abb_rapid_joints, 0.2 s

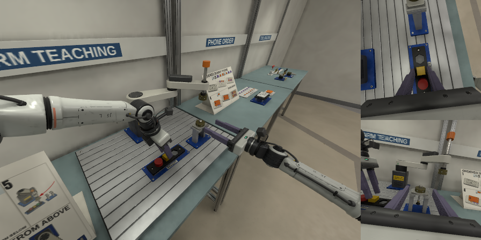R joints 10 57 -23 99 -19 12 -106, 606 -275 134, 85 52 -2, 52 -85 0, 79. L joints 103 5 -120 70 -66 51 -1, 564 -45 57, 16 -26 -95, -85 -53 0, 41. Torso joints 388. Base. Camera 157 -19 505, 81 -18 -56, -22 -98 0
T_ROB_R: MoveAbsJ [10.5,56.8,-23.1,98.8,-18.8,12.1,-105.6], vmax, fine, tool0;
T_ROB_R: g_MoveTo 78.5;
T_ROB_L: MoveAbsJ [103.4,4.8,-119.9,70.3,-66.1,50.9,-0.7], vmax, fine, tool0;
T_ROB_L: g_MoveTo 40.7;
Set_torso [387.5];
Set_base [0.0,0.0,0.0];

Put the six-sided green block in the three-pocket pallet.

T_ROB_R: MoveAbsJ [10.4,56.8,-23.1,98.8,-18.8,12.1,-105.6], vmax, fine, tool0;
T_ROB_L: MoveAbsJ [107.3,9.2,-119.0,76.9,-65.9,51.6,0.5], vmax, fine, tool0;
T_ROB_L: g_MoveTo 44.7;
